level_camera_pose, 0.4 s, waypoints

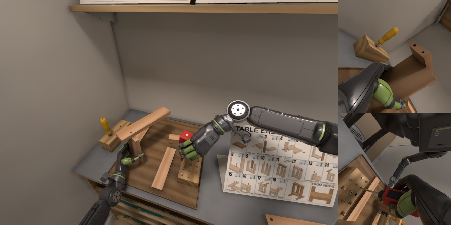R 71 432 329, -58 72 38, -46 9 -88, 36, tips 15 22 124, 20 73 125, 5 72 125, -12 71 121, -27 69 109. L -159 554 427, 74 -10 67, 67 0 -74, 82, tips 16 1 124, 21 -103 125, 4 -89 126, -12 -93 122, -27 -101 104. Base. Head -13 38. Camera 636, 0 61 79, 100 0 0
R518608332442572538454509412036t500500500i500500500m500500500r500500500l500500500 L460639357574490567567500426082t500500500i500500500m500500500r500500500l500500500 B500500500 E500500

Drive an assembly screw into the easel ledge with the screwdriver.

R518609332442572538454509412021t500540484i500477494m500488497r500493498l500498500 L460639357573489567567499426066t497445491i500521504m501512498r500509500l498509504
